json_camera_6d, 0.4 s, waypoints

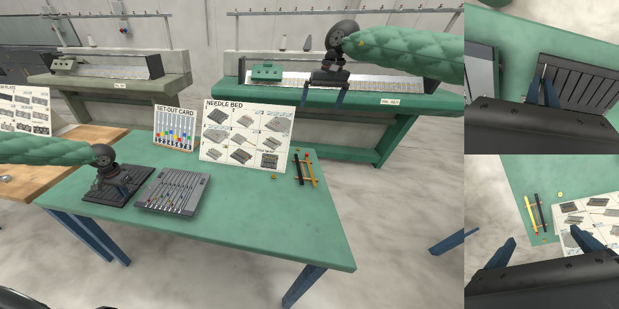R 332 -187 613, 0 80 60, -98 -12 16, 110. L -466 170 696, 0 80 60, -98 -12 16, 11. Base. Head 12 37. Camera 589, 0 -80 -60
{"right": {"position": [0.332, -0.187, 0.613], "rotation": [-0.200, 0.589, -0.783, -0.980, -0.119, 0.161], "gripper": 0.110}, "left": {"position": [-0.466, 0.170, 0.696], "rotation": [-0.197, 0.593, -0.781, -0.980, -0.118, 0.158], "gripper": 0.011}, "base": [0.000, 0.000, 0.000], "head": [0.202, 0.639]}

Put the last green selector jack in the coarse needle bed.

{"right": {"position": [0.332, -0.187, 0.613], "rotation": [-0.200, 0.590, -0.782, -0.980, -0.119, 0.161], "gripper": 0.110}, "left": {"position": [-0.465, 0.166, 0.694], "rotation": [-0.197, 0.593, -0.781, -0.980, -0.118, 0.158], "gripper": 0.000}, "base": [0.000, 0.000, 0.000], "head": [0.202, 0.639]}
